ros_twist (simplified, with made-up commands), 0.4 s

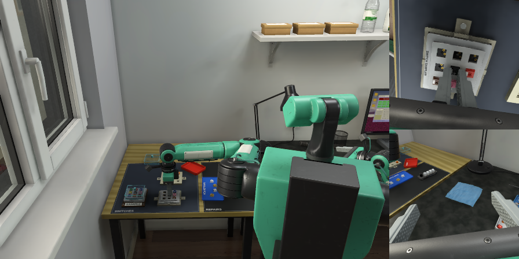R 516 -90 245, 51 80 -31, 86 -48 17, 110. L 305 599 43, 0 0 -100, 94 35 0, 9. Base. Camera -805 72 924, 86 31 -42, 33 -94 -1

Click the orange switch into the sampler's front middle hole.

right_twist: {linear: {x: 0.000, y: 0.000, z: 0.000}, angular: {x: 0.00, y: 0.00, z: 0.00}}
right_gripper: {position: 0.110}
left_twist: {linear: {x: 0.090, y: 0.015, z: 0.046}, angular: {x: 0.00, y: 0.00, z: 0.00}}
left_gripper: {position: 0.010}
cmd_vel: {linear: {x: 0.000, y: 0.000}, angular: {z: 0.000}}
